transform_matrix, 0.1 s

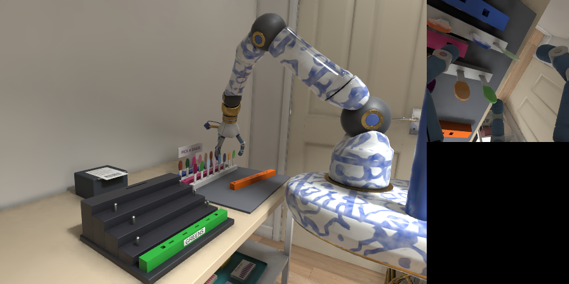R 573 -191 86, 23 -28 -93, -6 -96 27, 105, tips 0 -60 147, 52 30 147, -52 30 147. Base. Camera 28 758 325, 53 -83 -18, -84 -55 3
matrix: 0.972 -0.058 0.226 0.573 0.007 -0.961 -0.277 -0.191 0.233 0.271 -0.934 0.086; gripper: 0.105; thumb: 0.000 -0.060 0.147; index: 0.052 0.030 0.147; middle: -0.052 0.030 0.147
base: 0.000 0.000 0.000

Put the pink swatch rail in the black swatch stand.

matrix: 0.972 -0.063 0.225 0.571 0.002 -0.961 -0.278 -0.192 0.234 0.270 -0.934 0.063; thumb: 0.000 -0.061 0.147
